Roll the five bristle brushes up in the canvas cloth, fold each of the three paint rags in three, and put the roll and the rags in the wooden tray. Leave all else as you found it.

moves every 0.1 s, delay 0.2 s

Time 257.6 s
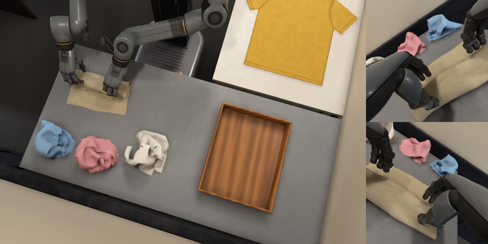C578 R392775357515598490478493403035t516522624i526573625m506573625r485574621e396718475 L425776347481598499533508594048t517490624i526425625m506425625r485424621e529714395

R495500486502501500500t500502500i500498500r500499500 L496500486t500496499i500504499m500503499e493495490
R495500486502501500500t500506499i500496499m500498500 L497499486502500500500t500497500i500499500m500501500
R496500486502501499500t500501500i500499500m500499500 L497500486502500500500t500495500i500501500
R496500485t500498500i500501500 L496500485502499499500t500499500i500498500m500499500
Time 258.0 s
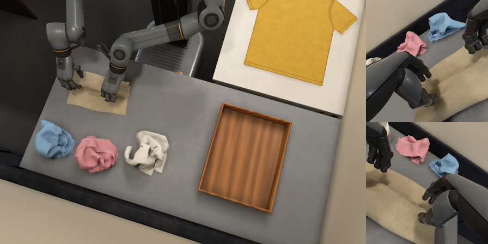C578 R390775351516599493477497403030t517524624i526570625m506571624r485571621e394719468 L423776341482598501532505595038t517483623i526429624m506428624r485426621e525713391

R495500486502500499500 L496500486t500499500i500499500m500499500
R495501487 L496500487501500500500
R495503488502501500500 L497503488501499500500
R497507490 L498506490501499500500
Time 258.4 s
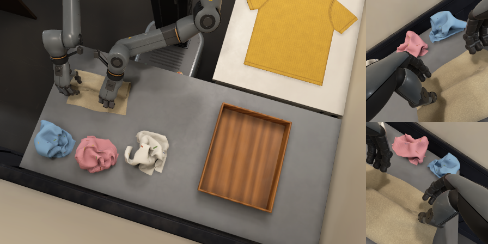C578 R388776345517598495476499403029t517524623i526569625m506570624r485570621e393718460 L422776336483598504532502595036t517480623i526428624m506427624r485426621e521711388

R498511493 L499510493
R499513495 L499513495
R499514496 L498513496
R499511497 L498510497
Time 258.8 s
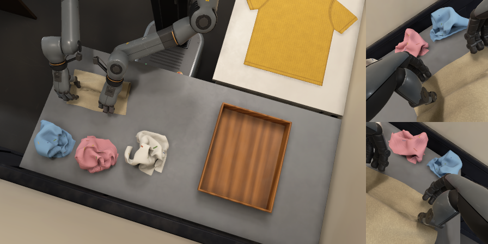C578 R387779340517598497475501403030t517523623i526570625m506570624r485570621e393718454 L421779331483598505531500595036t517479623i526427624m506427624r485426621e518710387

R500507498 L500507498
R500503500 L500504499
hold
hold
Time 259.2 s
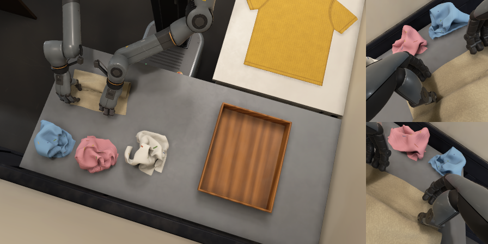C578 R386784339517598497475501403030t517523623i526570625m506570624r485570621e393718452 L420784330483598505531500595036t517479623i526427624m506427624r485426621e515710387

R500500500
hold
hold
R500501501497500501500 L500500501499500500500
R501501502494500502500 L500501501498500500500
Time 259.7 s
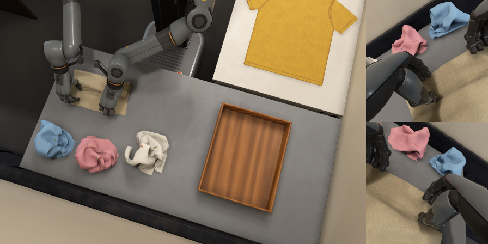C578 R386784339517598497475501403030t517523623i526570625m506570624r485570621e394718452 L420784330483598505531501595036t517479623i526427624m506427624r485426621e515710388

R501502502493500502500 L500501502497500501500
R501501502494500502500 L501501502497500501500
R501501503497500501500
R501500502 L500501501
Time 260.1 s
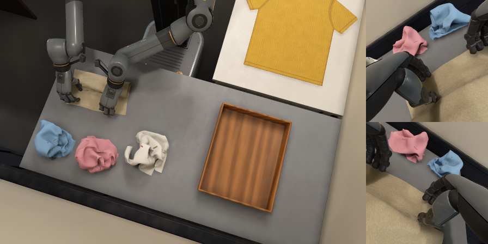C578 R386784339515598489475493403030t517523623i526570625m506570624r485570621e395719455 L420784330482598502531504595036t517479623i526427624m506427624r485426621e515710388

R501500502 L500501501
R501500502 L500500502
R501500503 L501500502
R501500503501500500500 L501500502501500500500
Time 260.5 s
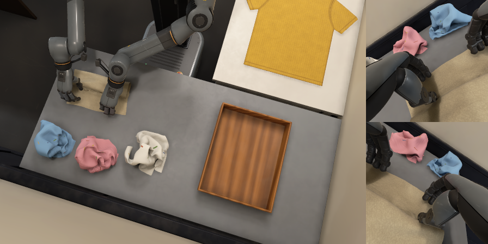C578 R387784340514598487475491404030t517523623i526570625m506570624r485570621e396719457 L420784331482598501531505595036t517479623i526427624m506427624r485426621e515711389

R500500501503500499500 L500500501502500500500
R500500499504500498500 L500500500502500499500
R500501499505500498500 L500501499503500499500
R499502500505500499500 L500501500503500499500
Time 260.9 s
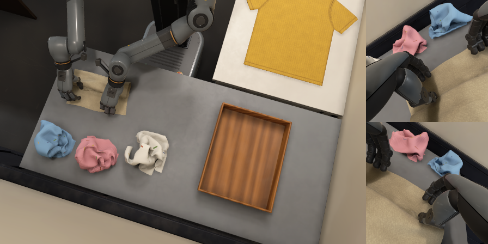C578 R387784341515598490475494403030t517523623i526570625m506570624r485570621e396719457 L421784331483598503531503595036t517479623i526427624m506427624r485426621e516711389

R499500500505500499500 L500501500503500499500
R500500500505500499500
L500500499501500500500
hold
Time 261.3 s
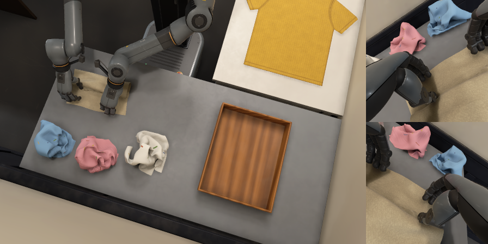C578 R387785341517598496475501403030t517523623i526570625m506570624r485570621e394718454 L421785332484598507531499595036t517479623i526427624m506427624r485426621e515710388

L500499500
hold
hold
R500501500501500499500r500500501 L500501500501500499500
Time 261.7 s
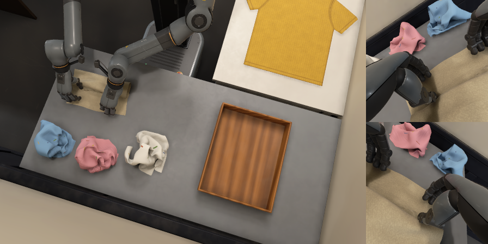C578 R387785341517598499475503403030t517523623i526570625m506570624r485570621e394718453 L421785331484598508531498595036t517479623i526427624m506427624r485426621e514710388

Rm500500501 L500501500502500499500
R500501501501500499500 L500501500503500499500
R500502501502500499500
L500501500501500500500
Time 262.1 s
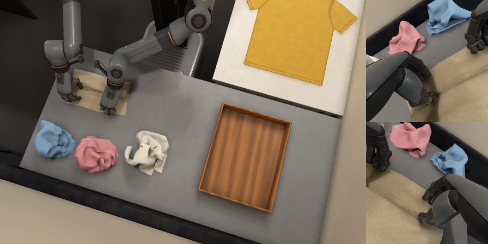C578 R387785341518598499475504403030t517523623i526570625m506570625r485570621e393718452 L421785332485598510531496595036t517479623i526427624m506427624r485426621e514710388

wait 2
Rr500501500
Rt500497500i500503500m500504500r500504500 Lt500503500i500497500m500497500r500497500
R500502500500500500500t500492500i501509500m500511500r499511500 L500500499t500509500i501491500m500491500r499492500
R500502499t500487500i501514500m500516500r498517499 L499500497t500514500i501486500m500486500r499487500
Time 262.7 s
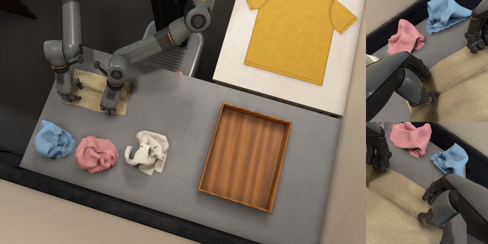C578 R387785341518598500475505403030t517523623i526570625m506570625r485570621e393718452 L421785332485598511531494595036t517479623i526427624m506427624r485426621e514709387

R499502498t500483500i502516500m500524499r498522499 L499500497t500515500i501485500m500485500r499486500
R499503497500500500500i501512500m500522498r498522498 L499500497499500500500r499490500
R499503497m500518498r498516498 L499500497t500506500
R499502497499500500500t500495500m500511499 L499500497m500499500
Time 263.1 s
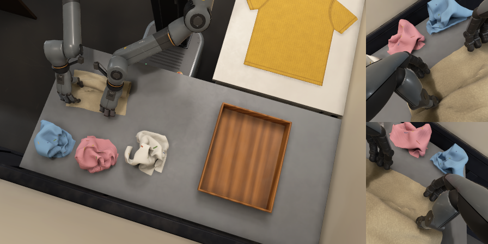C578 R387784341518598500476504403056t517512624i527583625m506584624r484585620e393718452 L421785331485598511531494595062t517492624i527414625m506413625r484414621e513709387

R498502497t500496500m500505500r500505500 L499500497499500500500
R499501497t501496500m500501501r500500501 L499500498
R499501497t501500500i500499500m500502501r500497502 L499501498e500498497
R499501496t500506500i500497500m500497502r501488502 L499500497499500501500e500497496
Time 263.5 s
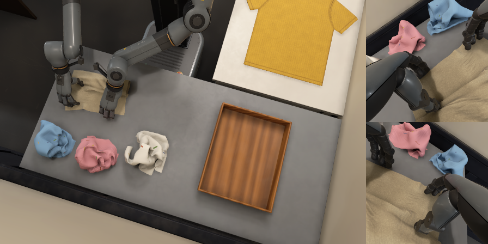C578 R386785340517598499476503403074t516504624i527590625m506599622r483600619e393718451 L421785330485598510531495595072t517498624i528409625m506409625r483409621e512709387

R499502496499500500500t500511500i500495500m500495501r501488501 L499500497e500498499
R499502497t500511500i500495500m500494501 L499501498
R499502499t500495500i500503500m500494501r500498500 L499500498
R499502499m500495501 L499500498499500500500
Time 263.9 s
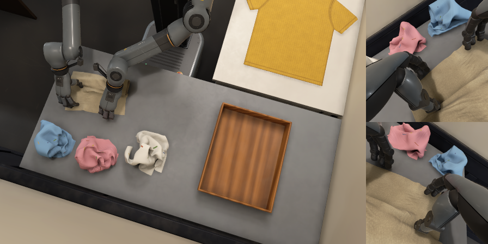C578 R386785338517599498476502403067t517508624i527587625m506596624r483592621e393717450 L420785329484598509531497595072t517498624i528409625m506409625r483409621e512708386

Rt500492500m500495500r500502500
R500502500m500496500
Rm500496500
hold
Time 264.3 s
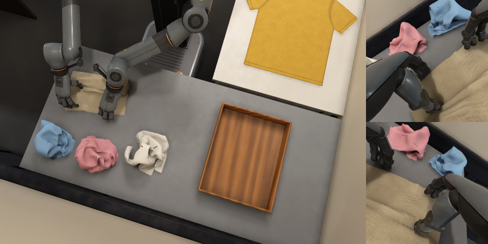C578 R386785337517599497476501403069t517504624i527590625m506591625r484589621e393717449 L420786328484598508531498595072t517498624i528409625m506409625r483409621e512708386

Lt500497500i500503500m500503500r500503500
L501499502498500501500t500491500i499509500m500508500r501508500
Rm500500501 L501499504496500501500t500488500i499513500m500512500r501512500
L502499504495500501500t500488500i499512500m500512500r501512500
L501498504495500502500t500489500i500505500m500511500r501510500
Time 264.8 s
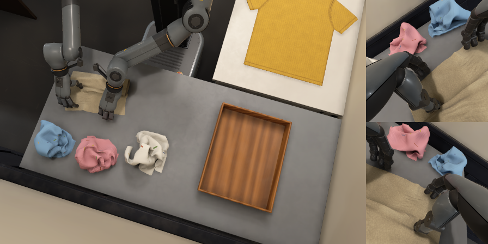C578 R386785337517598497476501403069t517504624i527590625m506588624r484590621e393717449 L420785328484598506531499595066t517495624i527413625m506412625r484412621e512708386

Rm500501500 L501500504497500501500t500498500i500505500m500505500r500505500
L501501503t500498500i500504500m500503500r500503500
L501500503499500500500t500502500i500501500
Rm500501500 L501500503t500496500i500501500m500502500
